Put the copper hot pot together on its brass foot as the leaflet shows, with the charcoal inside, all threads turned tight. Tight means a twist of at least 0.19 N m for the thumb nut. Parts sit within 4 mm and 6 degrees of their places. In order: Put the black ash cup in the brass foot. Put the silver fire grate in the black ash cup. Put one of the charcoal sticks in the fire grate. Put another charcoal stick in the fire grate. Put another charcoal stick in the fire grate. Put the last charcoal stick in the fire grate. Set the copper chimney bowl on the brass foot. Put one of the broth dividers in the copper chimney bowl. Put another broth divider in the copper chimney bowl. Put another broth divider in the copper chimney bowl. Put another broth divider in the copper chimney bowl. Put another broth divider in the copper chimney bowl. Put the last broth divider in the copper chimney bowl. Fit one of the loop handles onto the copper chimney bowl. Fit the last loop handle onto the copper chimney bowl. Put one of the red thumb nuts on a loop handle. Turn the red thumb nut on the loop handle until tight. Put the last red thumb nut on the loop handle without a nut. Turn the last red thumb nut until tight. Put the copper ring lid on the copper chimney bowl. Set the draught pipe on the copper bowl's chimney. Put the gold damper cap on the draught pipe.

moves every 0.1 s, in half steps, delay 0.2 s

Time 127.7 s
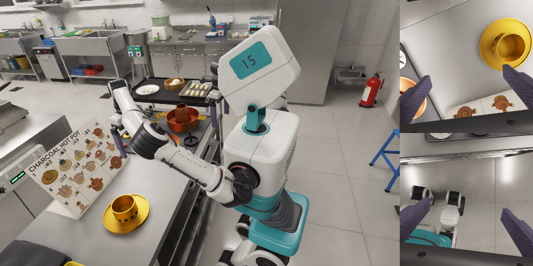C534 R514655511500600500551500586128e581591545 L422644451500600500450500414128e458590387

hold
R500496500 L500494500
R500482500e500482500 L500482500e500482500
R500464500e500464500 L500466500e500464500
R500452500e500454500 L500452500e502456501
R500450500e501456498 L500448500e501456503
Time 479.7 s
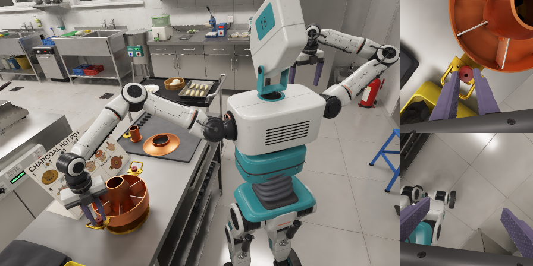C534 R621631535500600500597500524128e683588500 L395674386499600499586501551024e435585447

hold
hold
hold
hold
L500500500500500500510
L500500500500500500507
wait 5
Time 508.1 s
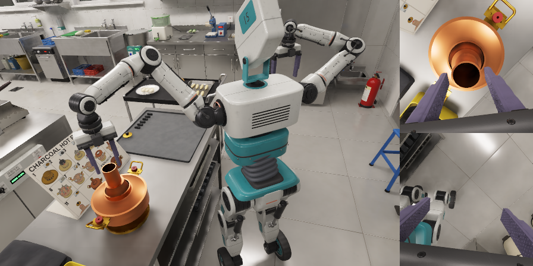C534 R606631568500600500595500531128e671588537 L404641418500600500586500550064e446563480

hold
hold
hold
hold
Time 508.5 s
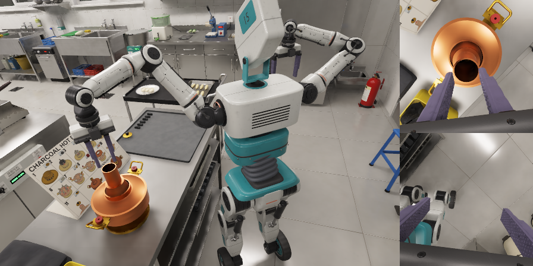C534 R606631568500600500595500531128e671588537 L404635418500600500586500551037e447562479

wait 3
B500500499
B501500493
B502500481
B504500466
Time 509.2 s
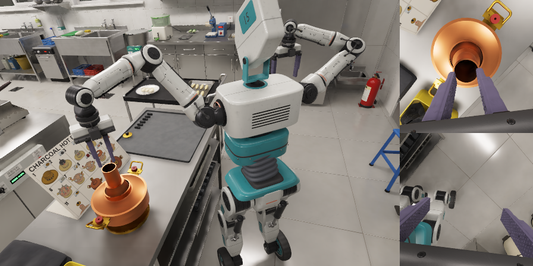C534 R607631568500600500595500530128e671588537 L404635419500600500586500550036e447562479

L501498503 B506500453
R503500499 L499498504 B508500443
B508499435
B509499430
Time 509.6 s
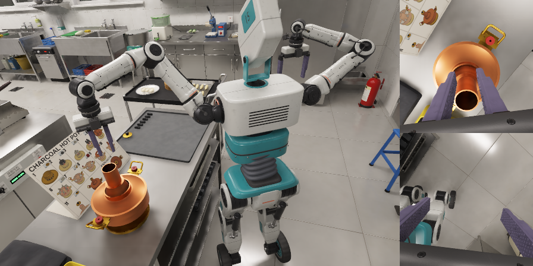C534 R617631563500600500598500519128e676588527 L398635439500600500592500540036e448562491

B509499427
B509500427
B508500431
L500502500 B508500437
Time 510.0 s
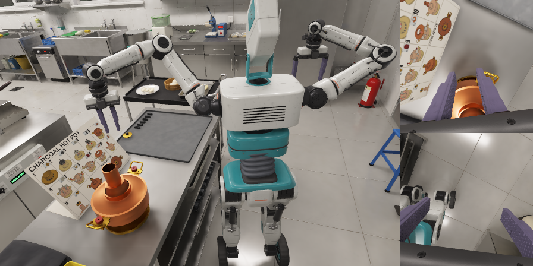C534 R634631552500600500600500498128e684588505 L393635477500600500598500520036e453562517

B507499445
L500500500 B506499456
B504500469
L499500497 B502500483
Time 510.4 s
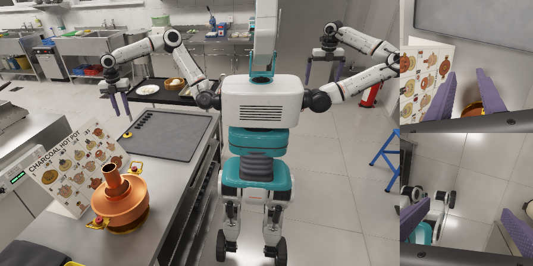C534 R645631541500600500598500481128e687588483 L396635507500600500600500503036e463562540

R497500501 L498500496
R499500502
hold
L500502500
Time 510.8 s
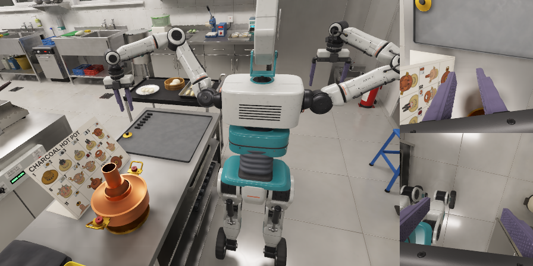C534 R649631536500600500597500475128e687588476 L398635518500600500600500497036e467562546

hold
L500500500
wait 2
L493512510500496500500
L486528524500490500500
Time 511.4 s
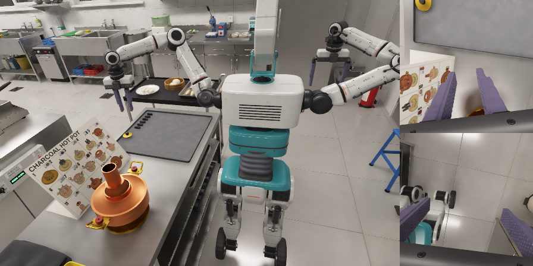C534 R649631536500600500597500475128e687588476 L398635517500600500600500497036e467562546

L475548541500482500500
L468564555500474500500
L460576567500470500500
L455584574502466501500
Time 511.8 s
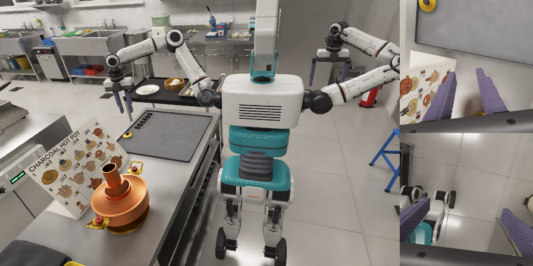C534 R649631536500600500597500475128e687588476 L395641522500600500600500504036e464565549

L456588576502466501500
L456588576501466503500
L455588578501466503500
L453588577502466501500
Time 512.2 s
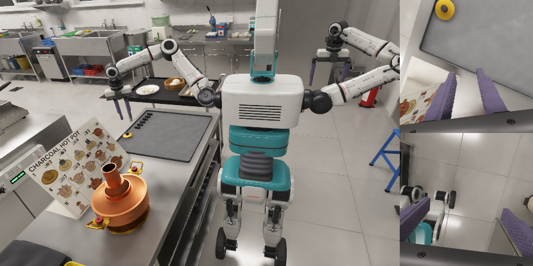C534 R649631536500600500597500475128e687588476 L385659538501600500596499529036e456577556

L453588577502466501500
L454586575502466501500
L459578571502468501500
L464566560502472504500
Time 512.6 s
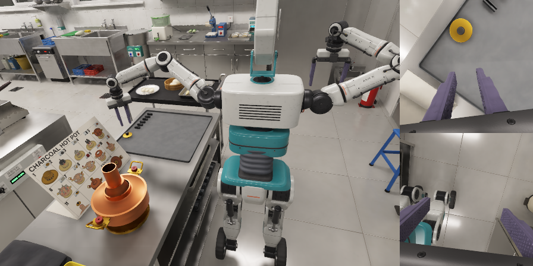C534 R649631536500600500597500475128e687588476 L375678554501600499585500552036e448593559

L473548544502480504500
L481530528502488501500
L490514515
hold
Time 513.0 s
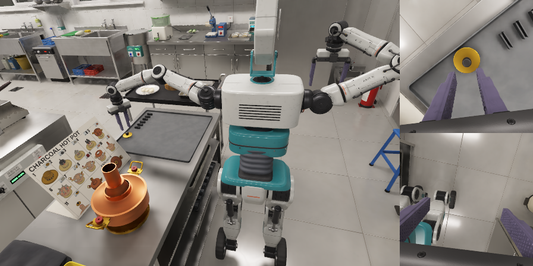C534 R649631536500600500597500475128e687588476 L368693567501600499573500569036e440608557

hold
hold
hold
hold
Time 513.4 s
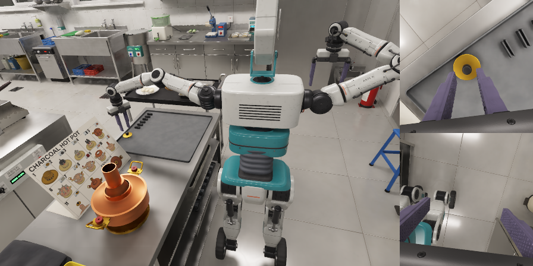C534 R649631536500600500597500475128e687588476 L367695568501600500571500570036e438611555

L501502503
hold
hold
hold
L500512500
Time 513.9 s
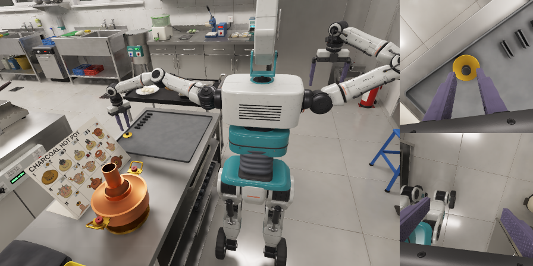C534 R649631536500600500597500475128e687588476 L367695569500600500571500570036e438611555

L500526500
L500536500
L500538500
L501534498
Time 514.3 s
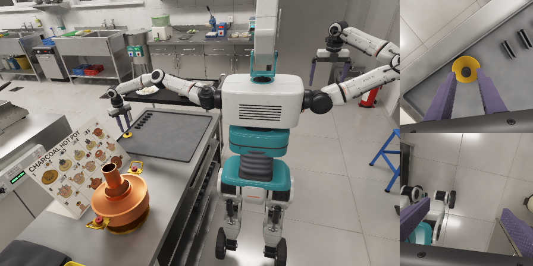C534 R649631536500600500597500475128e687588476 L367699569500600500571500570036e438612555

L498524499
L500512500
hold
hold
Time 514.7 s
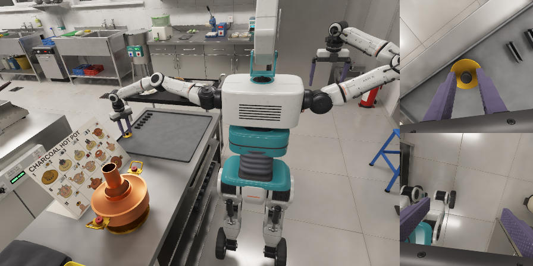C534 R649631536500600500597500475128e687588476 L367705569500600500571500570036e437616555

L500500500502500501464
L500500500
hold
hold
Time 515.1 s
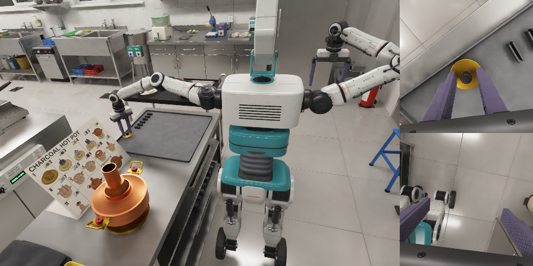C534 R649631536500600500597500475128e687588476 L367705569500600501571500570036e437616555

hold
hold
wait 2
L500482500
L500460500
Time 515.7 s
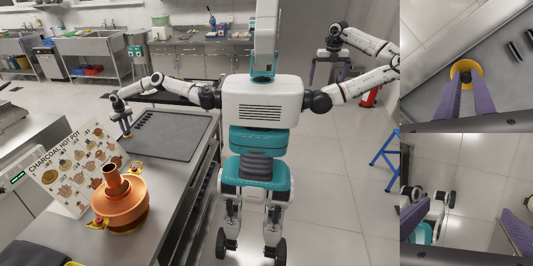C534 R649631536500600500597500475128e687588476 L367705569500600501571500570018e437616555

L506436492
L511424476
L522422445497498501500
L534428417
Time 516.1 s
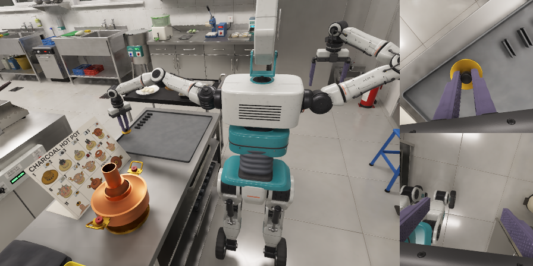C534 R649631536500600500597500475128e687588476 L368695567500600501571499570018e439611556

L543432401498498499500
L543432397
L544432395498498499500
L546434396
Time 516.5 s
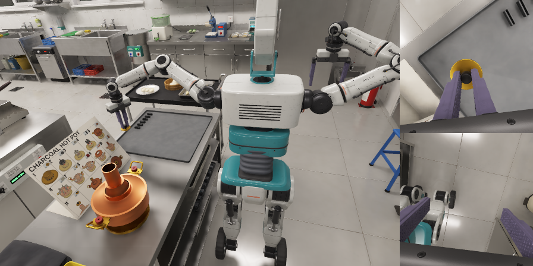C534 R649631536500600500597500475128e687588476 L375679550499600501570500571018e447595559

L546434396497498498500
L544432395497498498500
L543432397
L544434395498498499500
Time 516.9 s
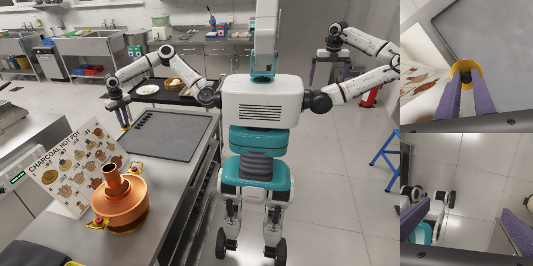C534 R649631536500600500597500475128e687588476 L385665527499600501569500573018e453583557

L544434395
L544432395
L543432397497498498500
L542434398
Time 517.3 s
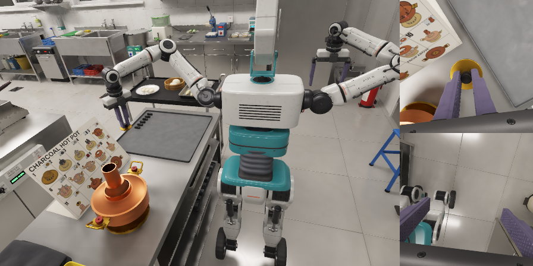C534 R649631536500600500597500475128e687588476 L395650505499600501568500573018e455575551

L539438406498498499500
L534446417e491484460
L525460437e484502477
L517476461e487504487
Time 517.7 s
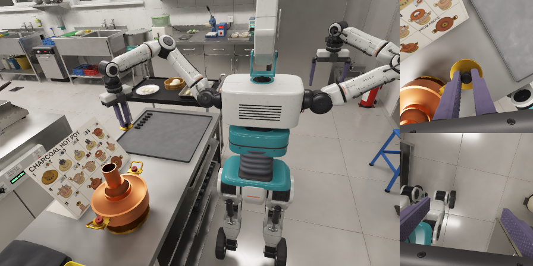C534 R649631536500600500597500475128e687588476 L404636484499600501567500575018e454568541

L507488483
hold
L500498500
hold
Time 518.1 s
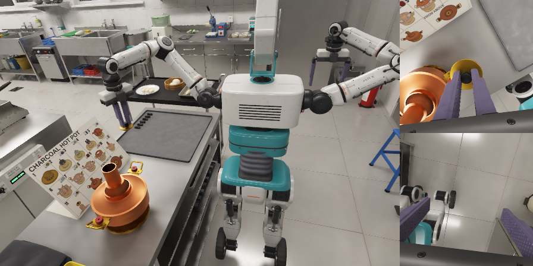C534 R649631536500600500597500475128e687588476 L408632476500600500567500574018e452567537

B499500501
B491500509
B476499524
R498498496 L500500493 B460499540
L498502489503498499500 B450498549
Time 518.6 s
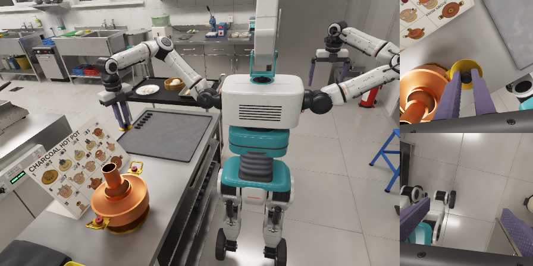C534 R648631536500600500597500477128e686588476 L407631472500600499565501576018e451567535

R498498496 B448498551
B454498546
B466499535
B482499519
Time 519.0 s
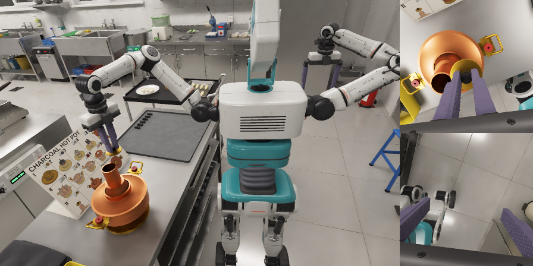C534 R635630527500600500600500491128e682587475 L406632428500600501553499585018e442567500

R502502504
L502498508
L501498506
hold
